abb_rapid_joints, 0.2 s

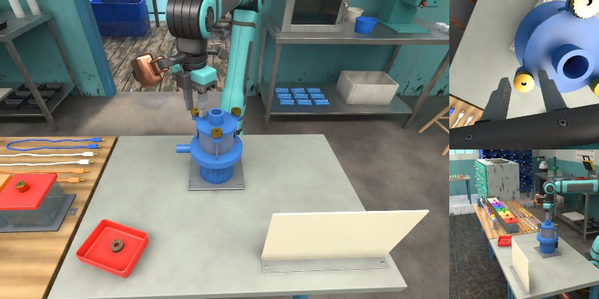R joints 20 -28 118 0 89 23, 357 -106 222, 0 0 -100, 68 74 0, 39. Camera 927 -60 582, -75 4 -66, 4 100 2
MoveAbsJ [19.7,-27.6,118.3,0.0,89.2,22.9], vmax, fine, tool0;
g_MoveTo 39.2;

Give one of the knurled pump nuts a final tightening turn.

MoveAbsJ [19.6,-27.4,114.9,0.0,92.4,14.7], vmax, fine, tool0;
